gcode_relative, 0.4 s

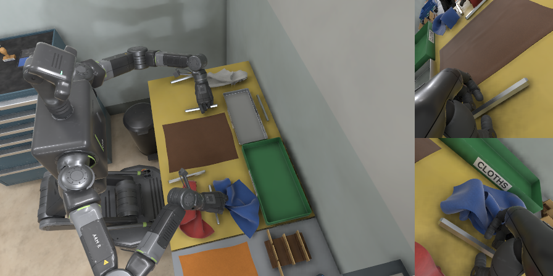R 446 -303 2, 0 0 -100, 100 -2 0, 14, tips 18 27 107, 17 67 107, 6 44 74, -10 40 66, -21 39 60. L 504 170 2, 0 0 -100, 4 100 0, 13, tips 17 -27 106, 17 -67 108, 6 -43 74, -10 -41 66, -22 -39 60. Base. Camera 407 -621 1037, 7 51 -86, 97 -23 -6

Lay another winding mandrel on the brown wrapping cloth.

T1 G91 G1 X0.3 Y0.7 Z-2.1 A0.0 B0.0 C0.0 S13.8
T2 G91 G1 X0.4 Y0.6 Z-2.3 A0.0 B0.0 C0.0 S13.4
